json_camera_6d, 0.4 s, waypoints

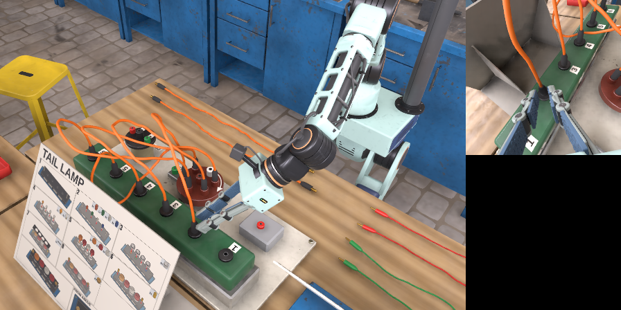R -56 136 950, -73 54 43, -8 -68 73, 21. Base. Camera 905, 2 -73 -68
{"arm": {"position": [-0.056, 0.136, 0.950], "rotation": [-0.682, -0.495, -0.538, -0.076, -0.684, 0.726], "gripper": 0.021}, "base": [0.000, 0.000, 0.000]}

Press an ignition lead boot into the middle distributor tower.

{"arm": {"position": [0.007, 0.080, 0.973], "rotation": [-0.862, -0.411, -0.297, 0.072, -0.679, 0.731], "gripper": 0.021}, "base": [0.000, 0.000, 0.000]}
